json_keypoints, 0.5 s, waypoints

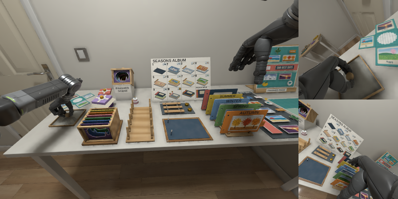R 530 -241 307, 0 0 -100, 100 0 0, 96, tips 15 -12 123, 21 106 124, 4 106 125, -13 107 122, -28 104 102. L 590 546 29, 0 0 -100, 15 -99 0, 22, tips 15 -28 124, 24 -63 126, 6 -66 125, -10 -40 66, -22 -39 60. Base. Camera 184 12 416, 84 11 -54, 11 -99 -2
{"right": {"points": [530.7, -241.3, 426.6, 472.4, -241.4, 306.8, 588.4, -241.4, 306.5], "thumb": [15.0, -12.0, 123.1], "index": [21.1, 105.6, 124.2], "middle": [3.9, 106.3, 125.3], "ring": [-12.5, 106.7, 121.6], "little": [-28.1, 104.4, 102.2]}, "left": {"points": [590.3, 546.0, 148.8, 593.5, 525.8, 28.7, 587.3, 566.9, 28.8], "thumb": [15.4, -27.9, 124.2], "index": [23.7, -63.2, 126.0], "middle": [6.2, -65.8, 125.2], "ring": [-10.1, -40.0, 65.9], "little": [-21.7, -38.7, 59.7]}, "base": [0.0, 0.0, 0.000]}

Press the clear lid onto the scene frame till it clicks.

{"right": {"points": [530.7, -241.8, 426.5, 472.4, -241.6, 306.7, 588.4, -241.6, 306.4]}, "left": {"points": [590.6, 546.3, 148.0, 592.3, 535.0, 27.9, 588.8, 558.3, 28.0], "thumb": [16.2, -37.7, 122.0], "index": [22.7, -56.4, 123.9], "middle": [6.4, -59.2, 123.6], "ring": [-10.0, -40.0, 61.4], "little": [-20.6, -39.8, 56.4]}, "base": [0.1, 0.0, 0.000]}
